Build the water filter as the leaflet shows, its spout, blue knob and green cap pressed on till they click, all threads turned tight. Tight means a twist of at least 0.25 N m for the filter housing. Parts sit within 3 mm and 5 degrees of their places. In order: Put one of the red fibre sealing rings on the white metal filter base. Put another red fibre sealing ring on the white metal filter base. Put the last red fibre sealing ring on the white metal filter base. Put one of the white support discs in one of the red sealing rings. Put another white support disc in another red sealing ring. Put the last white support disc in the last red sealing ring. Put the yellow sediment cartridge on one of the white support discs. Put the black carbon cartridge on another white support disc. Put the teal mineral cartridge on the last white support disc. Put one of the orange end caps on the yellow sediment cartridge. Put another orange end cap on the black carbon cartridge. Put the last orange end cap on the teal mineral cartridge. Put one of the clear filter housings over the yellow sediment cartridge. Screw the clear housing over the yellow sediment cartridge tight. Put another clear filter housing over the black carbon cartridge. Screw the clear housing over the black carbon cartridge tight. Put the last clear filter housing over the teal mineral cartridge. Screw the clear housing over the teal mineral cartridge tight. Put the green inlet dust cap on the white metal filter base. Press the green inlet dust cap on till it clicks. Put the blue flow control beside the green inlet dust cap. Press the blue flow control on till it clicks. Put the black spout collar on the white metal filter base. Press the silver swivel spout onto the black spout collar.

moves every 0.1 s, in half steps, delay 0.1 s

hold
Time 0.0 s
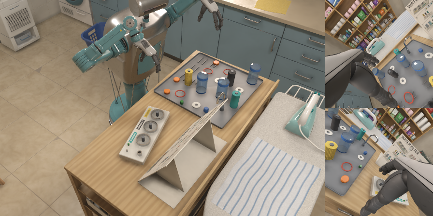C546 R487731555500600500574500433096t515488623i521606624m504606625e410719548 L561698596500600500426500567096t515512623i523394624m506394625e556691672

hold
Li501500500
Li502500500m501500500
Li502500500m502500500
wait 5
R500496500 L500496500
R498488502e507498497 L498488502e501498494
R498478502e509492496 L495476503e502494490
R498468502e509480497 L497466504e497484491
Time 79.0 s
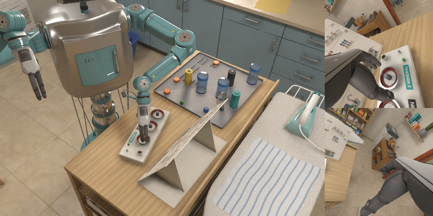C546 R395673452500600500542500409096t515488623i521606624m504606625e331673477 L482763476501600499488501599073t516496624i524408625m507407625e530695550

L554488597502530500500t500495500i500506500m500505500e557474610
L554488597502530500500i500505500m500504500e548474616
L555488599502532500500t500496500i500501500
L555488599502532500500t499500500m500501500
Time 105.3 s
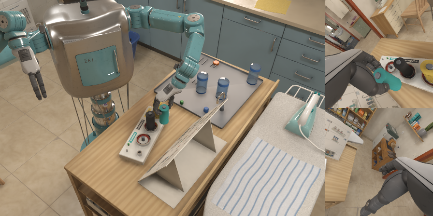C546 R396673452500600500542500409096t515488623i521606624m504606625e331673477 L502738483500600500587500549034t515478624i524428625m506428625e539682563

L405532450500528500500e446516419
L418532457500526500500e444520427
L439534467500520500500e453526445
L463528481498512500500e471518468
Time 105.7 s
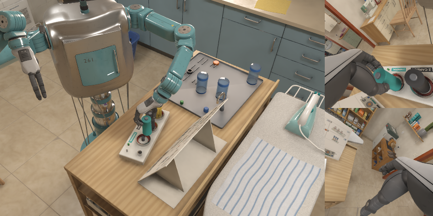C546 R395673452500600500542500409096t515488623i521606624m504606625e331673477 L483745473500600501595500531034t515478624i524428625m506428625e528686546

L485514493e488508486
Le498500498
L502498500500500502500
hold
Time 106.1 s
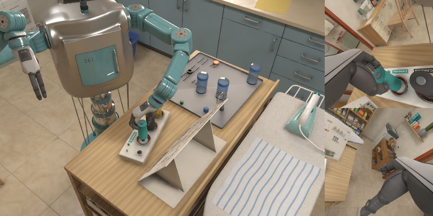C546 R396673452500600500542500409096t515488623i521606624m504606625e331673477 L480748471500600500596500527034t515478624i524428625m506428625e524689542

L500500500500500500500
hold
L500502500
L500506500498500500500
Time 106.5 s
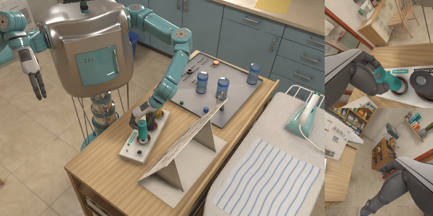C546 R396673452500600500542500409096t515488623i521606624m504606625e331673477 L480748471500600500596500527034t515478624i524428625m506428625e524689542

L500512500
L500516500
L500520500
L500520500
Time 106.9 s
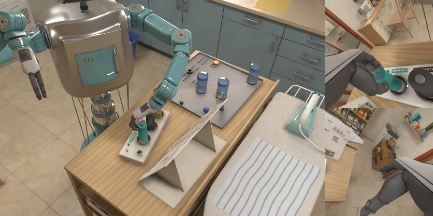C546 R396673452500600500542500409096t515488623i521606624m504606625e331673477 L480751471500600499596500527034t515478624i524428625m506428625e524690542

L500518500
L500516500
L500512500
L500506500
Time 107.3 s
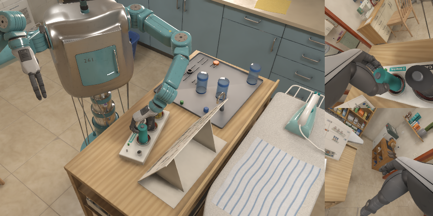C546 R396673452500600500542500409096t515488623i521606624m504606625e331673477 L480754471500600499596500527034t515478624i524428625m506428625e524693542

hold
hold
Lt500483496i499509498m500509497
L500500500t500494499i500503499m500504499
Lt500501500i500499500m500499500
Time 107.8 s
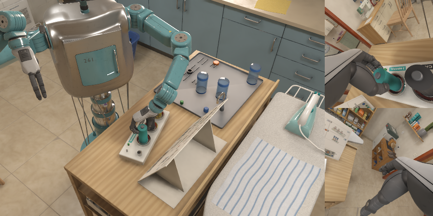C546 R396673452500600500542500409096t515488623i521606624m504606625e331673477 L480755471500600499596500527034t515478624i524428625m506428625e524693542

L500496500
L500482500t500501500i500498500m500498500
L500464502t500502500i500498500m500498500e506476503
L504438513500506500500t500505500i500495500m500495500e511460508
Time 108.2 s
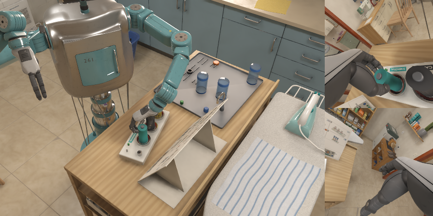C546 R396673452500600500542500409096t515488623i521606624m504606625e331673477 L480752471500600499596500527039t515480624i524426625m506426626e524692542

L511424530502510500500t500507500i500494500m500494500
L521440563500514500500t500505500
L530472591500518500500
L534500606502520500500
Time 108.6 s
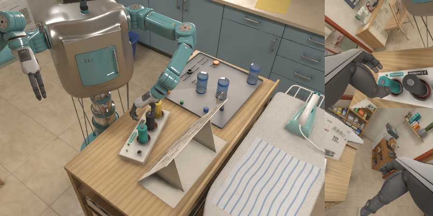C546 R395673452500600500542500409096t515488623i521606624m504606625e331673477 L483740481500600499598500519051t515486624i524421625m506420626e529685547

L535514608502520500500e549500580
L535520608502520500500
L533520608502520500500
L535524608502520500500
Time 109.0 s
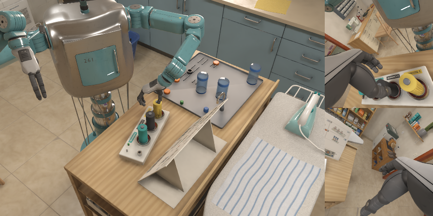C546 R395673452500600500542500409096t515488623i521606624m504606625e331673477 L490742503500600499600500505051t515486624i524420625m506420626e539685564

L535524608502520500500
L535524608502522500500
L533522608502522498500e515504588
L534526606502520498500e509500587
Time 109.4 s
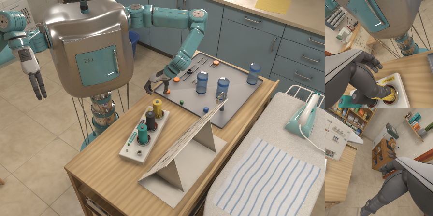C546 R396673452500600500542500409096t515488623i521606624m504606625e331673477 L498747526500600499600500490051t515486624i524420625m506420626e545688583

L534530604502520500500
L534538602502520500500
L531548597502520500500
L527564584502520500500
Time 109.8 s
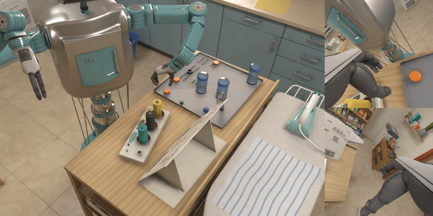C546 R396673452500600500542500409096t515488623i521606624m504606625e331673477 L505754547500600499597500476051t515486624i524420625m506420626e546689602

L522578569502518498500
L515578541500514498500
L507564518500510500500
L501538504500506500500
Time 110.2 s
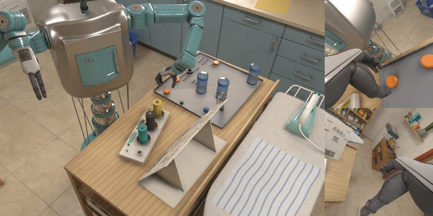C546 R396673452500600500542500409096t515488623i521606624m504606625e331673477 L509769560500600500594500465051t515486624i524420625m506420626e545692610

hold
L500500500
hold
hold
L500516500t500496500i500501500m500501500
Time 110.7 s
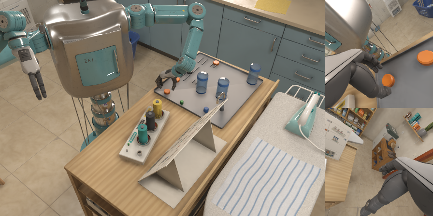C546 R395673452500600500542500409096t515488623i521606624m504606625e331673477 L509772560500600500593500463051t515486624i524420625m506420626e545694609

L500530500502500500500t501489499i500504500m500505499
L500532500t500496500i500501500m500502500
L500524500t501490499i499505500m500505499
L500514500t500504500i500501500m501500500
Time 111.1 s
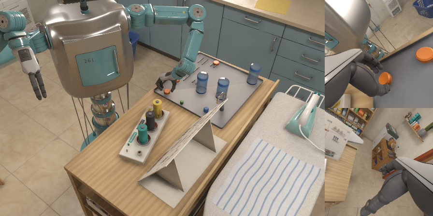C546 R396673452500600500542500409096t515488623i521606624m504606625e331673477 L509777560500600501593500463042t515479624i524423625m506423625e545695606

Li500500501
Li500498500
L500500500i500499500
hold
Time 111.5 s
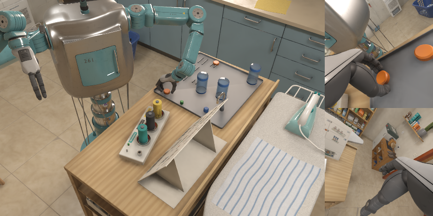C546 R396673452500600500542500409096t515488623i521606624m504606625e331673477 L509779560500600501593500463044t515482624i524423626m507423625e545696606

Lt500494500i500507500m500505500
Lt500489500i500512500m500511500
Lt500489500i500512500m500512500
Lt500490500i500506500m500510500
Lt500497499i500502499m499500499
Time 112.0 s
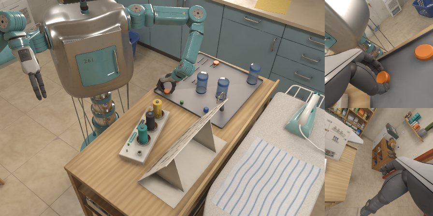C546 R396673452500600500542500409096t515488623i521606624m504606625e331673477 L509779560500600501593500463031t515477624i524432626m507431626e545695606

Lt501489497i499504498m499503498
Lt502482494i499508497m499506496
Lt502481495i499509498m500508497
L500492500t502481495i499511497m500510497
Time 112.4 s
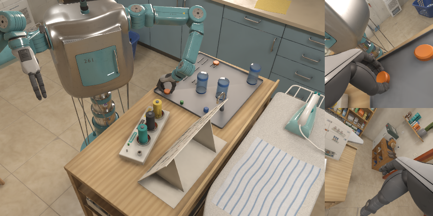C546 R396673452500600500542500409096t515488623i521606624m504606625e331673477 L509779560500600501593500463029t515475624i524432625m506431625e545695606

L500476498
L496454487
L491432470
L487424447e506480469
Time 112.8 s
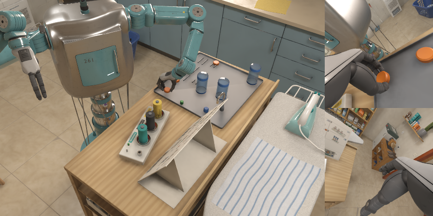C546 R396673452500600500542500409096t515488623i521606624m504606625e331673477 L509774559500600500593500463028t515475624i525432625m506432625e545694607

L481426427e507480440
L477434413500502500500e504484419
L476440406e500484411
L475446404
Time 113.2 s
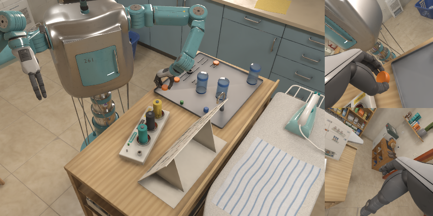C546 R396673452500600500542500409096t515488623i521606624m504606625e331673477 L505758545501600500593500463028t515475624i525433625m506432625e546691596

L475448404
L475450402
L475452400
L479470415e473484422
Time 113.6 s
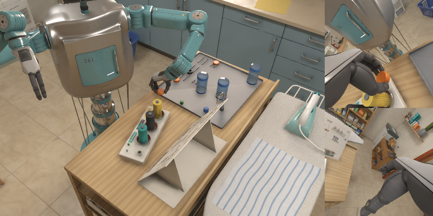C546 R396673452500600500542500409096t515488623i521606624m504606625e331673477 L500747525500600501593500462028t515475624i525433625m506432625e544687577

L485502438
L492518466498500500500
L497514485
hold
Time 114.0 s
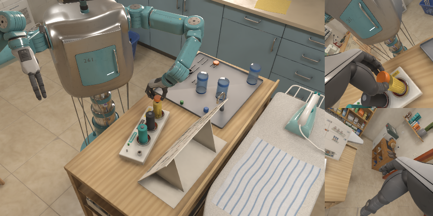C546 R395673452500600500542500409096t515488623i521606624m504606625e331673477 L496745511500600501593500462028t515475624i525433625m506432625e539686563

hold
hold
L500504502498500502500
L501508504
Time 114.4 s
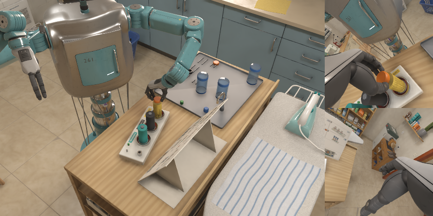C546 R395673452500600500542500409096t515488623i521606624m504606625e331673477 L496746510500600500593500462028t515475624i525433625m506432625e539687563

L501510504498500502500
L500510502
L500510500
L500510500
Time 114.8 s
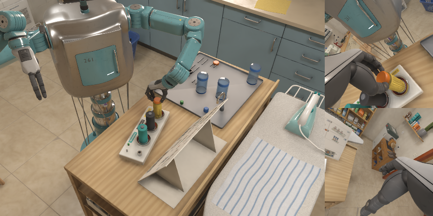C546 R396673452500600500542500409096t515488623i521606624m504606625e331673477 L496748511499600498593500462028t515475624i525433625m506432625e539688564

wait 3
L500506500500500500500t503472491i497515496m499513495
Lt504466487i497518494m499516493
L502510502i497519494m499517493
L502516502t504465486
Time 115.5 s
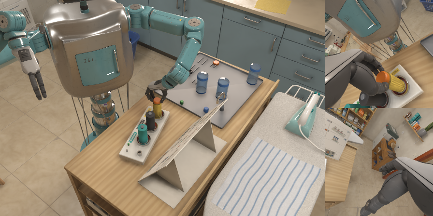C546 R395673452500600500542500409096t515488623i521606624m504606625e331673477 L496748511499600498593500462027t515475624i524433625m506432625e539688564

L502522502500500500500m500516494
L502524500
L502526502
L504532503
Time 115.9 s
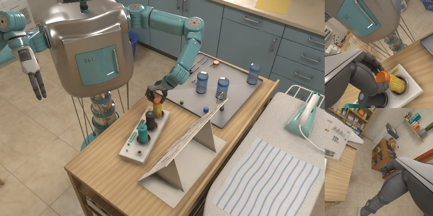C546 R395673452500600500542500409096t515488623i521606624m504606625e331673477 L496749511499600497593500462027t515475624i524433625m506432624e540689564

hold
hold
hold
hold
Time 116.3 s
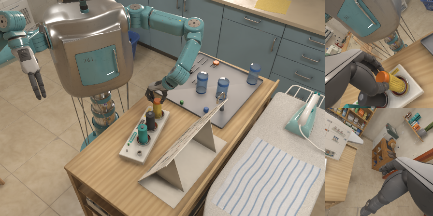C546 R395673452500600500542500409096t515488623i521606624m504606625e330673477 L496750511498600498593501462027t515476624i524434624m506434623e540689565

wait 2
L502514500500500498500t502474492i498512497m499511497
L500502502498500500500t501492498i499504499m500503499
L500498502t500501500i500499500m500499500
L500498500t500501500i500499500
L500484500t500501500i500498500m500499500
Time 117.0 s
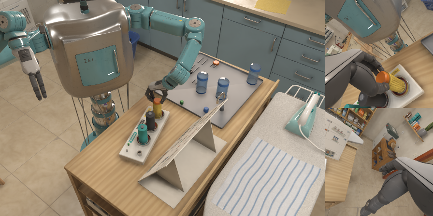C546 R396673452500600500542500409096t515488623i521606624m504606625e331673477 L496749511497600497593502462030t515478624i524433625m506432624e540690565

L501474504t500501500i500498500m500498500e503480507
L512480533500492500500t500506500i500493500m500493500
L523498563502484500500t500507500i500492501m500490501
L533518587502478500500t500505500m500493501
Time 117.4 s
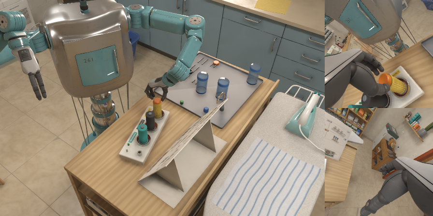C546 R395673452500600500542500409096t515488623i521606624m504606625e331673477 L497746513498600497593501464036t515480624i524430625m506429624e541687568

L535530596502476500500t500501500m500498501
L535534598502476500500
L535534598502478500500
L535534598502476498500
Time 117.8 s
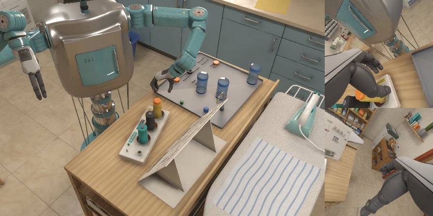C546 R396673452500600500542500409096t515488623i521606624m504606625e331673477 L504751533498600497598501480046t515485624i524424626m506423625e546689592

L537536598502476498500m500499500
L537536598502476500500i500499499
L535534598502478500500
L535534598502478498500i500499500
